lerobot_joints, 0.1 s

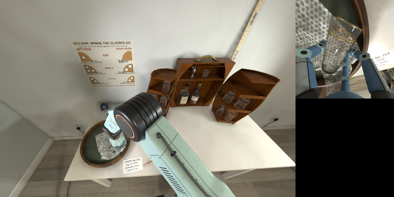R joints -46 49 95 -8 32 -165, 358 391 44, 1 0 -100, -79 -62 0, 39, tips 0 -56 147, 10 8 149, -10 9 150. Torso joints 306. Base. Head -3 43. Camera 53 206 784, 73 -4 -68, -5 -100 0
{"j1.pos": -46.1, "j2.pos": 49.4, "j3.pos": 94.5, "j4.pos": -8.2, "j5.pos": 32.3, "j6.pos": -165.1, "grip.pos": 27, "thumb_x.pos": 0.0, "thumb_y.pos": -56.2, "thumb_z.pos": 147.3, "index_x.pos": 9.9, "index_y.pos": 7.8, "index_z.pos": 148.9, "middle_x.pos": -9.6, "middle_y.pos": 9.3, "middle_z.pos": 149.7, "t1.pos": 305.8, "forward.pos": 0.0, "left.pos": 0.0, "turn_left.pos": 0.0, "pan.pos": -2.8, "tilt.pos": 42.9}

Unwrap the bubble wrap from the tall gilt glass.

{"j1.pos": -46.0, "j2.pos": 48.6, "j3.pos": 94.7, "j4.pos": -8.1, "j5.pos": 33.0, "j6.pos": -164.4, "grip.pos": 17, "thumb_x.pos": 0.0, "thumb_y.pos": -33.0, "thumb_z.pos": 144.8, "index_x.pos": 1.2, "index_y.pos": -1.9, "index_z.pos": 143.2, "middle_x.pos": -3.8, "middle_y.pos": -5.3, "middle_z.pos": 144.5, "t1.pos": 305.8, "forward.pos": 0.0, "left.pos": 0.0, "turn_left.pos": 0.0, "pan.pos": -2.9, "tilt.pos": 42.9}
